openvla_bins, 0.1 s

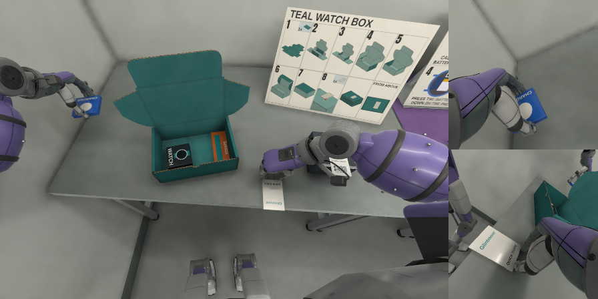R 143 82 556, 2 50 87, -100 -6 6, 14, tips 16 27 125, 15 67 126, 6 43 75, -10 40 66. L -410 -135 550, 8 46 89, 22 86 -46, 65, tips 15 -6 124, 24 -85 126, 6 -86 125, -10 -43 56. Base. Head -6 60. Camera 1389, 0 -50 -87

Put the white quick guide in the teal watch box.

128 130 127 128 128 128 37 128 128 128 128 128 128 128 128 128 128 128 128 128 128 128 128 128 128 134 128 128 128 128 128 128 128 128 128 128 128 128 128 128 128 128 128
